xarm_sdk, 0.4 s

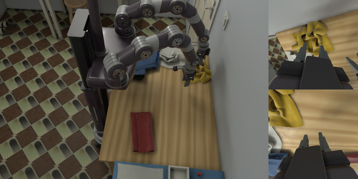R 475 4 899, -1 -1 -100, 23 -97 1, 38. L 582 167 942, 17 0 -98, -42 -91 -7, 44. Base. Camera 239 -931 2140, -6 56 -83, 100 10 -1
right.set_servo_cartesian([475.4, 4.1, 899.5, 179.6, 0.6, 13.5])
right.set_gripper_position(340)
left.set_servo_cartesian([582.3, 166.7, 941.8, -175.9, -9.1, -25.4])
left.set_gripper_position(396)
base.move(0.0, 0.0, 0.0)

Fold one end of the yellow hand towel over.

right.set_servo_cartesian([485.6, 41.8, 873.9, 181.4, 0.7, 13.9])
left.set_servo_cartesian([588.2, 205.1, 944.5, -175.1, -8.4, -29.2])
left.set_gripper_position(369)
base.move(-0.1, -0.1, 0.0)
